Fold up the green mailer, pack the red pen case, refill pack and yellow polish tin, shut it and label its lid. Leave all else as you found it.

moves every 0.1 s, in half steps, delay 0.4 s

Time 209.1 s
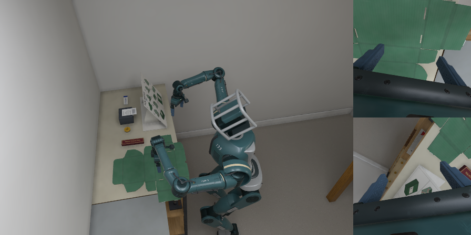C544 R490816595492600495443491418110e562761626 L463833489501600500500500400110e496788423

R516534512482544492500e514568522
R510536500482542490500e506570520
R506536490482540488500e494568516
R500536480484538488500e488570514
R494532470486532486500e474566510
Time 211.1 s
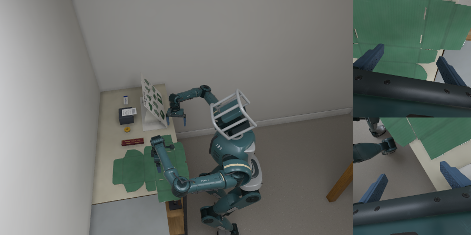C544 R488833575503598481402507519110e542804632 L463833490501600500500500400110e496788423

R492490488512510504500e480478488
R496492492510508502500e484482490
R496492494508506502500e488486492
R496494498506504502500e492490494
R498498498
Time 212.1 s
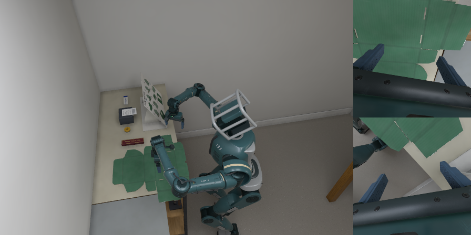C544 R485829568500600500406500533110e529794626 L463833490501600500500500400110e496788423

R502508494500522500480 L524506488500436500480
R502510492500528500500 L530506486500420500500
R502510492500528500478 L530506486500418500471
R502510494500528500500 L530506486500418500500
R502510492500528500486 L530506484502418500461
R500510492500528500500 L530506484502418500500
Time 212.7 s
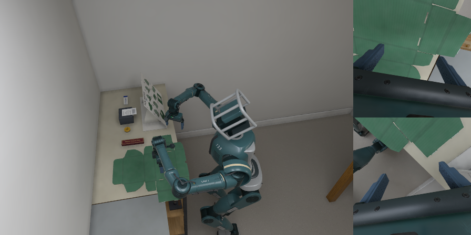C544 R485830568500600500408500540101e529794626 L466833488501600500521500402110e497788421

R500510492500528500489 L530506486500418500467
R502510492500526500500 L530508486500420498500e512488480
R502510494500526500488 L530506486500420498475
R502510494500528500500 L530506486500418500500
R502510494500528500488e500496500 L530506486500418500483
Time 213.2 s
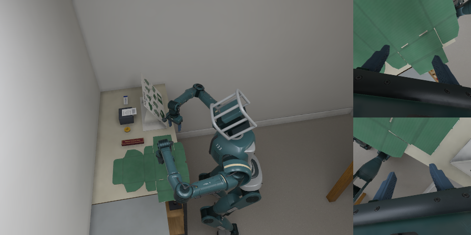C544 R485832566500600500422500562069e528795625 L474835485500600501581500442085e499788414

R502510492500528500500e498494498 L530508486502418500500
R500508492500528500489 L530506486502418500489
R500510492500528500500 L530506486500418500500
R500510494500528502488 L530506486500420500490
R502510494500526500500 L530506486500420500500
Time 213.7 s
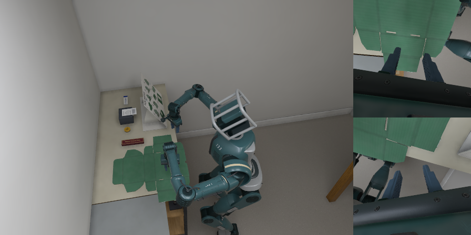C544 R486835564500600500439500580040e527795625 L481837481500600500599500510043e502786409

R502510494500526500489 L530506484500418498489e516488480
R502510494500528500500 L528508486500418498500e514486486
R502512494500528500491 L528508486502418500493e516488484
R502516492500526500500 L526510488500418500500
R502524490500522500500 L524518492500422500495
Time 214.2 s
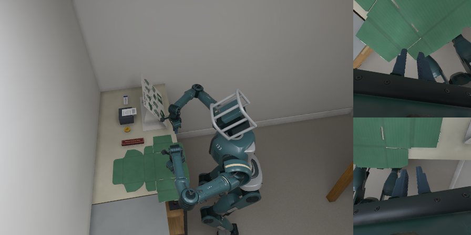C544 R486838562500600500461500592018e527795624 L489838477500600500567500574023e506784404

R502550486500514500500 L518550502500442500500
R504570482 L514574508500466500500
R502554486 L508558508500486500500
L502524504
hold
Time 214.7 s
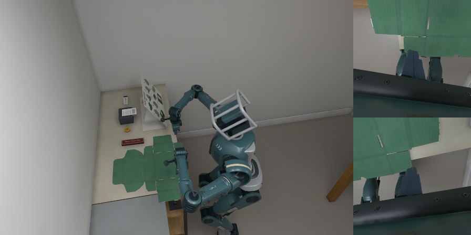C544 R486842560500600500484500599000e526796624 L496841474500600500502500600000e509782400

hold
hold
hold
R492528490 L490516548524500502500
R486554480 L480534594546500506500e488542504
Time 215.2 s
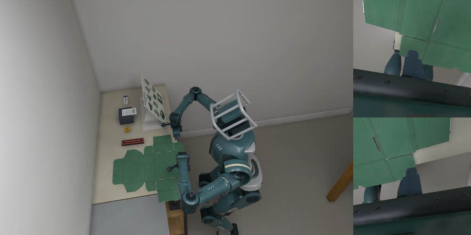C544 R487852558500600500486500599000e524800623 L498852475500600500486500599000e507786401

R488556482 L477544610554502508500e486558506
R496538492 L481544598548502508500e488558508
R500528498e498504498 L488542566530500504500
R500524500 L494540534
R498514500 L498524512
L500510502502500500500
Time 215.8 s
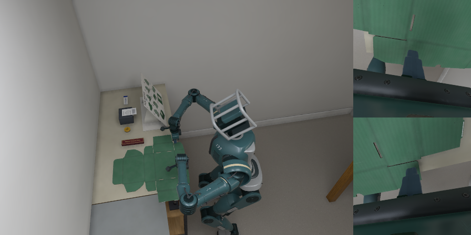C544 R485858556500600500486500599000e521803620 L496856487497598520486480597000e505793402

hold
hold
R502512500 L500514502500500500500
R500514496 L498516498
R500516478498506498500 L490518480500504500500
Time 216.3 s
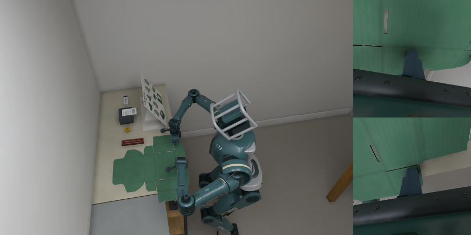C544 R484863555499600500486499599000e521804620 L494864499495593537487463592000e503799405

R500516458498510498500 L480516458498510498500
R500516442498512498500 L472518440498512498500
R500516438498512498500 L470520436496512498500
R500516438498512498500 L470520434496510500500
R500516440498510498500 L470520432494510500500
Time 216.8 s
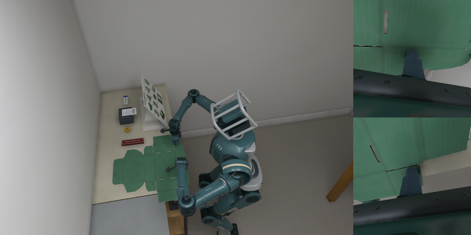C544 R484863555499600501486499599000e520804620 L494864499494592538488462592000e504800403

R500516440498510498500 L470520432494510498500
R500516444500510500500 L472520436494510498500
R500516462500508500500 L480520454494506500500
R502512486 L490520474
R512492524498500498500
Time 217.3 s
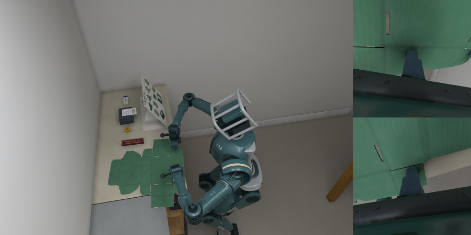C544 R484863541500600500498500600000e511805610 L487864485499592540498460592000e512801393

R520476552
R518492550
R512526532
R506532514 L498518492496500498500
hold
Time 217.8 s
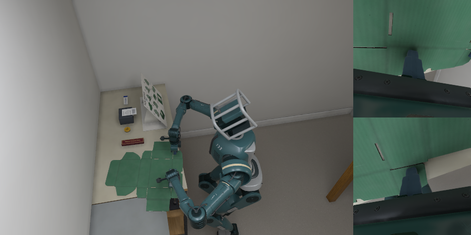C544 R485863535500600500503500600000e508806607 L484864478501592539503461592000e515801389

R500508500
L500516492
hold
R500508498
R500506488
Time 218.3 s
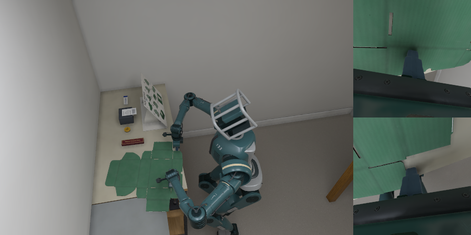C544 R488864543499600500503500600000e514806613 L483864477501592539503461592000e515801389

R498504476e482498480
R498504474e484494484
R498502480496498500500
R498492482488498500500
R498482482478498500500
R498474482466498500500
R498476482458498500500
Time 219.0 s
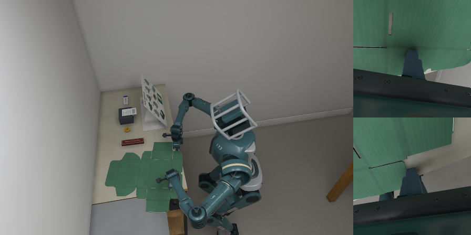C544 R488864542500600501503499600000e512805611 L483864477501592538503462592000e516801389

R498478480454500502500
R498480474456500502500
R498476460466498500500
R498474444480498500500
R498478420492500500500
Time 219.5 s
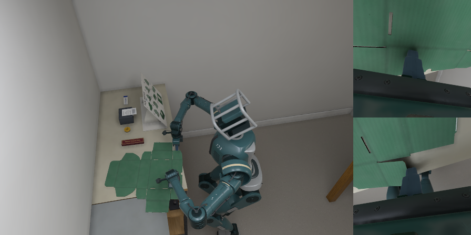C544 R487861540500599486502514599000e518806618 L483864476501593537503463593000e516801389

R498486416502500500500
R498500418504500500500
R498520420e442504436 L502516502
R498546434
R498558452
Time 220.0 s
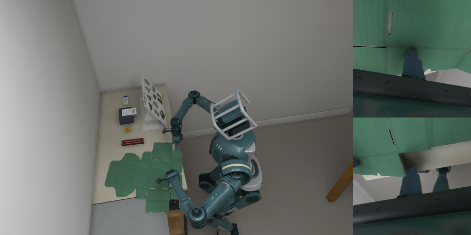C544 R487854530499592461502539592000e520807619 L483864476501593537503463593000e516801389

R498542474
R498514488
R498496476502500500500
R498486456506500500500
R496490442512500500500
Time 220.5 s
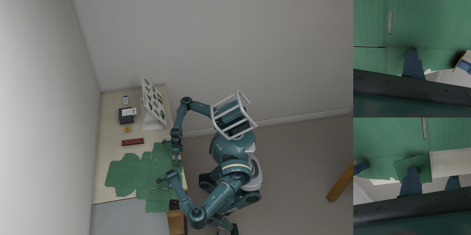C544 R487859513499593463502537593000e507810605 L483864476501593537503463593000e516801389

R496496448514500500500
R498518462512500498500
R498536478508500500500 L502512498498500498500
R498530492 L504494472486500498500
L508478438472498500500
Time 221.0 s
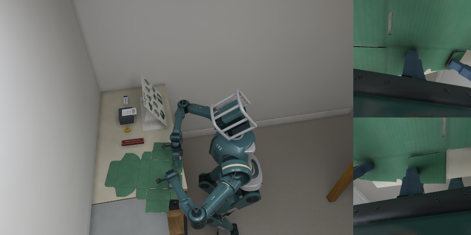C544 R487860504499595468502532595000e501809595 L483864476501593537503463593000e516801389

L509478402466498500500e532468472
L509488384466500500500e542472468
R498514498 L509500376466500500500
L509506382468498500500
L508524416478498500500
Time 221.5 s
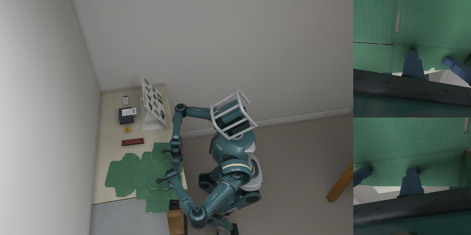C544 R487863498499597474502526597000e497810587 L484862470501596529503471596000e517799388

L502540454488500500500
L500534482
hold
hold
hold
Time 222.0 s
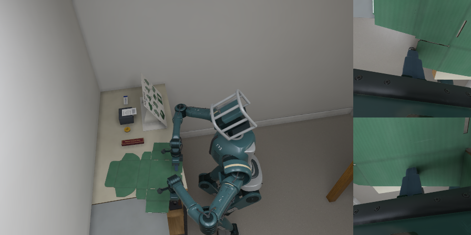C544 R487863498499597474502526597000e497810587 L487862443500600503502497600000e528796380

hold
L498502500
L496502500
hold
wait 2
L498500512
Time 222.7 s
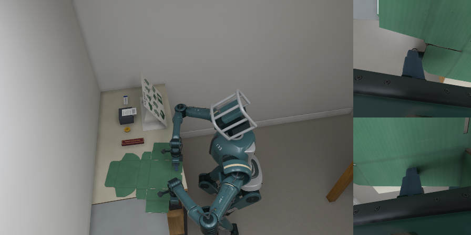C544 R487863498499597474502526597000e497810587 L487867440500600500502500600000e528797379

L498500522
L496500528
L496500524
L496498520
L498498518504502500500
R500514496 L498488518512502500500
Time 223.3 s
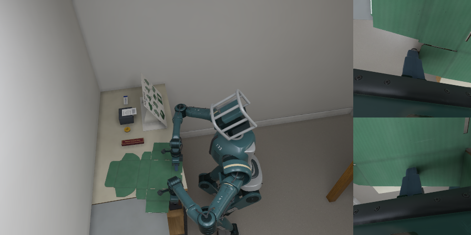C544 R487863498499597474502526597000e497810587 L486866443500600500502500600000e526797381

L498478518522502500500
L500472520534502500500
L500476518542502500500
L500482520546500500500e552510470
L500484524544500500500e542510478
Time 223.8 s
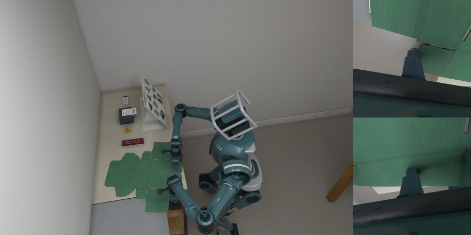C544 R486863499499597475502525597000e497809587 L486865444501600502502498600000e525797382

L500478536534500500500e520506490
L502476552522500500500e492498506
L502480570506500500500
L500484578498500500500
L500500582496500500500
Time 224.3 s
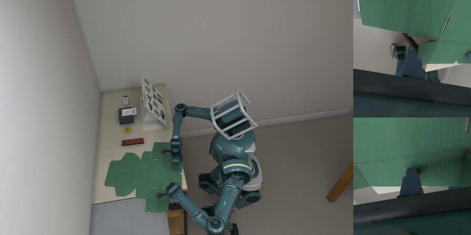C544 R486863499498597475502525597000e497809587 L486858448501594534502466594000e536798375

L500522580
L500544566
L500558548
L500542524
R498506502500500498500 L496512504498500500500
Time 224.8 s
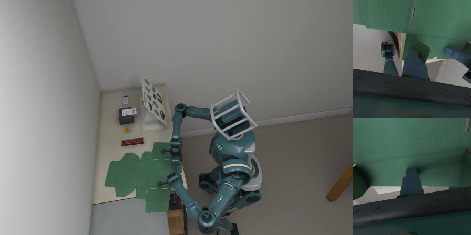C544 R486863499498597474502526597000e497809587 L486855465501593537503463593000e526796381

R488470524504500498500 L484476486482500500500e486470514
R470434552510500498500 L466442470466500500500e474446530
R444428576510500500500 L434436472470500500500e470450536
R422452586508500500500 L410456486484498500500
R406480589508500502500 L392484501498498504500
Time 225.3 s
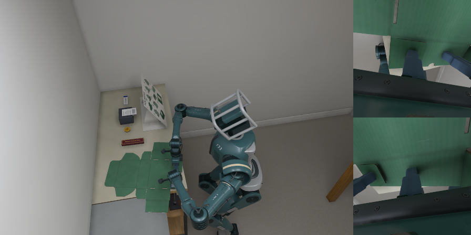C544 R486863499499597475502525597000e497809587 L487863474501593536503464593000e517799387

R402496589510500506500 L390498511508498510500
R400508585512500510500 L390510517514496514500
R398518583514502514500 L390518519518496516500
R396522583516502516500e500490500 L392522523520496516500
R398524581516502516500e496494494 L398524521520496516500
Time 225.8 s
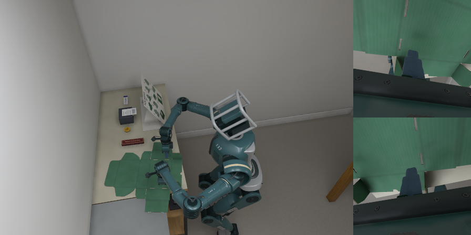C544 R468850519498599483502517599000e501802596 L466852471499598520502480598000e509791397

R412530568514500516500 L422530520516496512500
R432542552512500512500 L452540518510498508500
R460548526 L478544516
R484550506 L492542512
R498534498 L498528508
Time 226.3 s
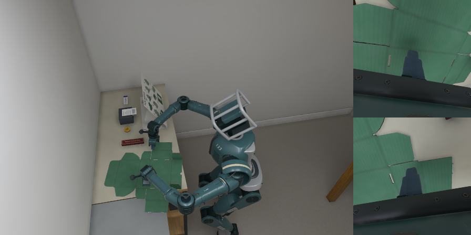C544 R442855541487599496502504600000e502800597 L439857476486593535502465594000e502798406

hold
L502516504
R500514500500500500500
hold
hold
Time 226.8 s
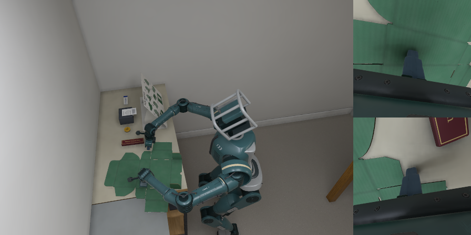C544 R435863546482598500502500600000e501804595 L434864479483591537503463593000e500804410

R500512488
R498508478500502498500
R496506466
R496504462
R498504474
R498502476
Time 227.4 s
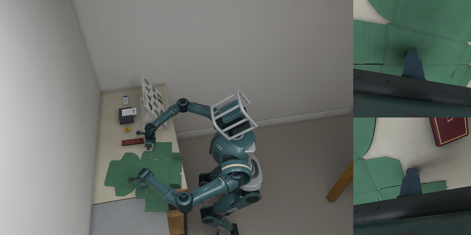C544 R435863546482598501502500600000e501804595 L434864479483591537503463593000e500804410

R500492478488498502500
R500482476478498502500
R500474476464498500500
R500474474456498500500
R500478474454498502500
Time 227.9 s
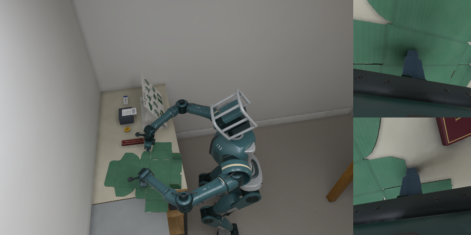C544 R435863543483598502504498600000e499804592 L434864479483591537502463593000e500803410

R500482468456498502500
R500478456466498500500
R500474440478500500500
R500480420492500500500
R498484420502500500500
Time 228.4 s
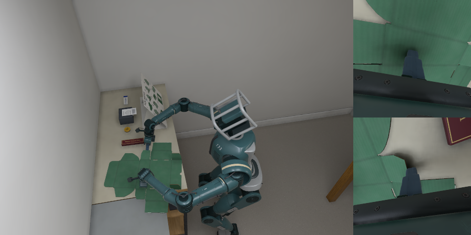C544 R434858541481595476503525597000e503807600 L434864478483592537502463593000e500803410

R498500418
R498520420
R498546434500500500500
R498558450
R498544474
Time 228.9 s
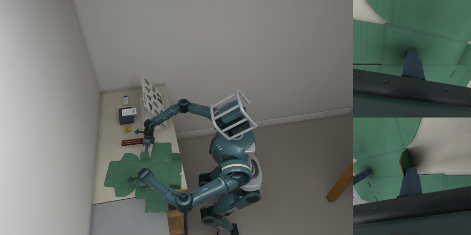C544 R434852526481591463503539592000e501807596 L434864478483591537502463593000e500803410

R498516488500500500500
R498496478504500500500
R498486458508500500500
R498490442512498500500
R496498448514500500500
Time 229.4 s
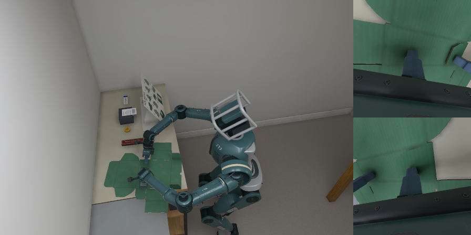C544 R434861512481591464503537593000e497811585 L434864478483591537502463593000e500803410

R498518462512500500500
R498536478508500500500 L502512498498500498500
R498530492 L502494470486500500500
L500478432474500500500e506458488
L495480394466500500500e514460476
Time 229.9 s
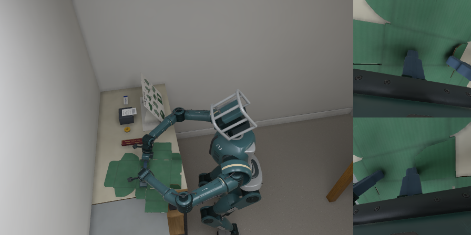C544 R434859502481594471502530595000e493808574 L434864479483591537502463593000e500804410

L493488380466500500500e518468472
L493500372466500500500
L491504378470500500500
L494524414478500500500
L496542454488500500500
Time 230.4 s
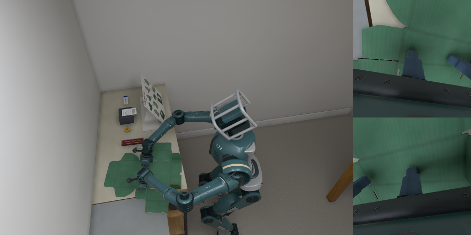C544 R433862499481595475502526596000e493808570 L434861467483596523503477597000e501798408

L498534482
L498514494498500500500
hold
hold
L498510506
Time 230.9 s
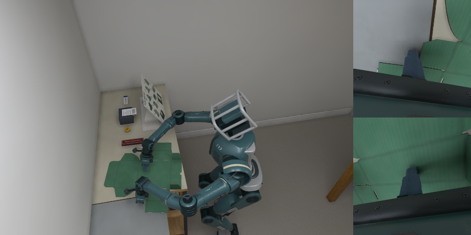C544 R434862499481595475502526596000e493809570 L433863443483598502503499600000e505796402

L500510518
L500508530500498500500
R500512498500500498500 L500508538
L500508532
L500506518504500498500
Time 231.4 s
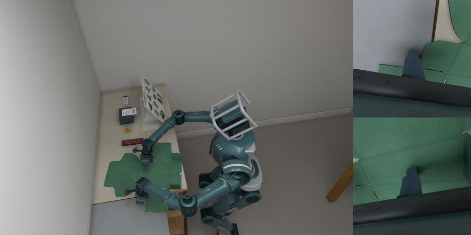C544 R434862499481595474502526596000e493809570 L433865442482598501503500600000e505796402

L500496520512500498500
L500484520522500500500
R500514498 L500476522534502500500
L502476522542502500500
L500480524546502500500
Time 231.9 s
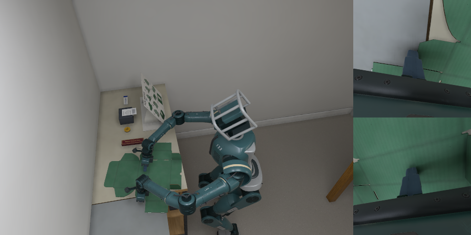C544 R433862499482595475503526597000e493809569 L433865445482598499502502600000e503796404

L500480528544502500500
L502478542534502498500
L502474558520502498500
L502478582508502500500
L500484582498500500500
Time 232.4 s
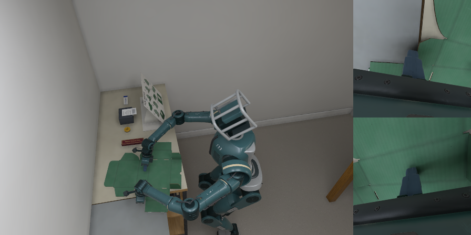C544 R433862499482595475503526597000e493809569 L433861447483596521501479598000e508799398

L500502584496500500500
L500522580e470498544
L500546566e476512538
L500558550e482520530
L500546526
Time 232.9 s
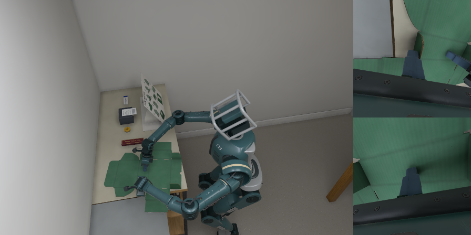C544 R433863499482595475503526597000e493809569 L433854461483591538502462592000e506799400

R502506502 L502510506498500500500
R512470520506498500500 L522470484478500498500
R530434542512498498500 L544438462458502496510
R566428550512498498500 L562442460458502496509
R600456541510498496500e516462572 L566478472470500494519e506470494
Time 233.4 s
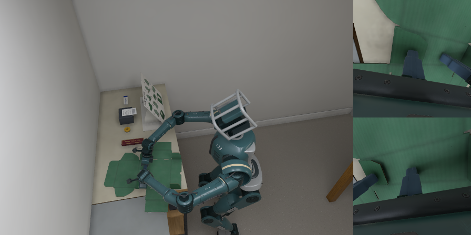C544 R433863499482595475503526597000e493809569 L434863475483591537501463593000e501801408

R618484535512500494500 L546504484484500494500e508484490
R624492529512500492500 L524504492492500496528e504488496
R628498521512500492500 L514504496496500498500e502494498
R630504513510498492500 L512508498496500498525e500500500
R628508505510498494500 L510508496496500498500e500500500
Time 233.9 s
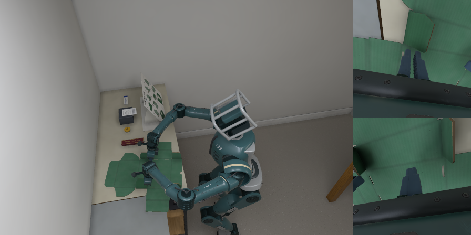C544 R443852506483597481502519598000e495801581 L443854469486598514502486599008e502791407

R630508501512500494500 L510506496496500498521e500498500
R630510499512500492500 L512508496496500498500e500498500
R622512505510500492500 L512508496496500498520
R582526536508500494500 L512510496496500498500
R538534562 L510508498496500498521
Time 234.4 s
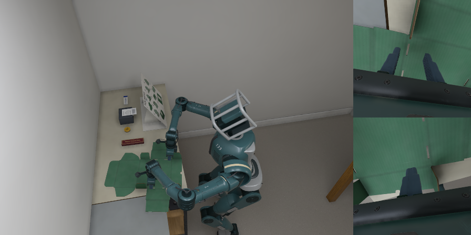C544 R478851512488599492502509600000e498796591 L449856468488599507502493600052e503789407

R510526552502500496500 L510508498496500498500
R502512520 L510508498496500498521
L510510496
L510510496498500498500
hold
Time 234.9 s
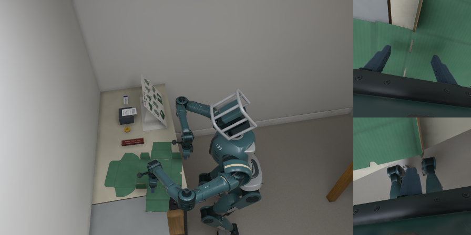C544 R502855516492600499502501600000e500797594 L452858467490599504501497600085e503789406

L502502498498500500500
hold
hold
hold
hold
